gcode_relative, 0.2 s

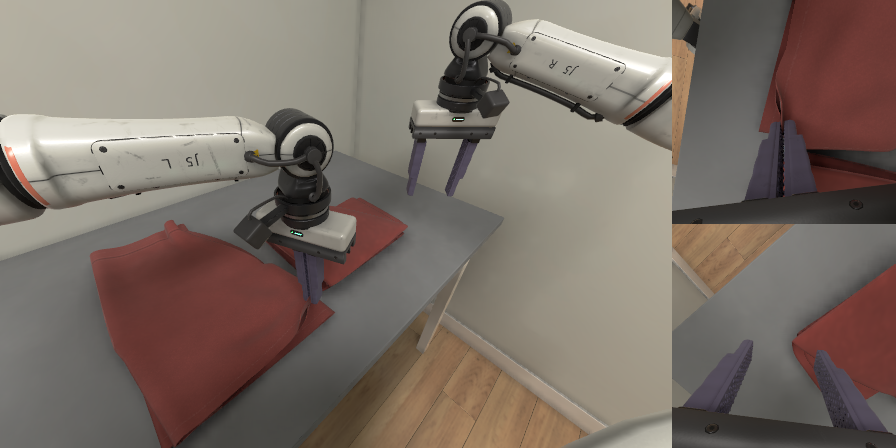R 504 -368 937, 12 -6 -99, 40 92 -1, 70. L 409 -81 836, 0 0 -100, 68 73 0, 3. Base. Head -20 37. Camera 151 -30 1182, 75 -27 -60, -34 -94 0

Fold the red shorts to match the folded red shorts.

T2 G91 G1 X-3.2 Y-2.9 Z-11.4 A0.7 B-1.3 C-3.0 S0.0
